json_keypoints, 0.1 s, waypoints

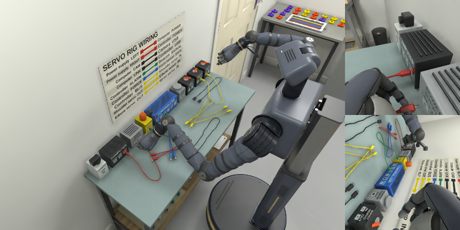R 498 -300 272, 66 -3 -75, 2 100 -2, 9, tips 15 30 124, 15 64 126, 6 43 74, -10 40 66, -21 38 59. L 620 327 44, 52 0 -86, 3 -100 1, 1, tips 15 -34 124, 16 -56 125, 6 -45 62, -10 -43 56, -22 -42 51. Base. Camera -2 913 1172, 39 -56 -73, -82 -57 0
{"right": {"points": [418.8, -296.7, 361.9, 497.8, -314.6, 272.2, 498.6, -285.4, 271.7], "thumb": [15.1, 29.7, 124.2], "index": [15.1, 64.5, 125.8], "middle": [6.3, 43.4, 74.0], "ring": [-10.1, 40.0, 66.0], "little": [-21.4, 38.5, 59.2]}, "left": {"points": [558.1, 326.7, 146.2, 620.4, 316.5, 43.6, 619.8, 337.5, 43.4], "thumb": [15.1, -34.4, 123.7], "index": [16.1, -55.8, 124.9], "middle": [6.3, -45.1, 62.5], "ring": [-9.9, -42.8, 55.9], "little": [-21.8, -41.7, 50.8]}, "base": [0.0, 0.0, 0.000]}

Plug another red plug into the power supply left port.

{"right": {"points": [418.6, -296.7, 362.1, 497.6, -314.7, 272.4, 498.3, -285.4, 271.9], "thumb": [14.2, 29.4, 124.3], "index": [14.9, 64.2, 125.8], "middle": [6.3, 43.6, 73.9], "ring": [-10.2, 39.9, 66.1], "little": [-20.7, 38.5, 58.2]}, "left": {"points": [564.4, 325.3, 148.3, 624.8, 315.4, 44.5, 624.1, 336.2, 44.2], "thumb": [19.1, -63.1, 111.0], "index": [22.0, -29.2, 111.2], "middle": [6.3, -45.1, 62.3], "ring": [-10.0, -43.0, 55.9], "little": [-21.0, -40.8, 51.3]}, "base": [0.1, 0.0, 0.000]}
